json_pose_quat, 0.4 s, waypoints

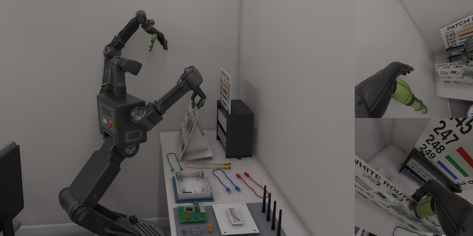R 474 -76 262, -30 17 -94, 82 -46 -35, 0, tips 15 37 123, 21 49 125, 4 49 124, -13 48 122, -28 49 109. L 384 185 594, 0 0 -100, -100 0 0, 96, tips 15 12 123, 21 -106 124, 4 -106 125, -13 -107 122, -28 -104 102. Base. Camera -813 -1777 905, 53 78 -32, 82 -57 -2
{"right": {"position": [0.474, -0.076, 0.262], "rotation": [0.153, -0.850, -0.496, 0.087], "gripper": 0.000, "thumb": [0.015, 0.037, 0.123], "index": [0.021, 0.049, 0.125], "middle": [0.004, 0.049, 0.124], "ring": [-0.013, 0.048, 0.122], "little": [-0.028, 0.049, 0.109]}, "left": {"position": [0.384, 0.185, 0.594], "rotation": [0.001, 0.707, -0.707, 0.000], "gripper": 0.096, "thumb": [0.015, 0.012, 0.123], "index": [0.021, -0.106, 0.124], "middle": [0.004, -0.106, 0.125], "ring": [-0.013, -0.107, 0.122], "little": [-0.028, -0.104, 0.102]}, "base": [0.000, 0.000, 0.000]}

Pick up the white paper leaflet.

{"right": {"position": [0.451, -0.063, 0.303], "rotation": [0.118, -0.856, -0.499, 0.071], "thumb": [0.017, 0.061, 0.113], "index": [0.019, 0.035, 0.118], "middle": [0.005, 0.045, 0.122], "ring": [-0.012, 0.043, 0.119], "little": [-0.027, 0.048, 0.109]}, "left": {"position": [0.385, 0.185, 0.594]}}
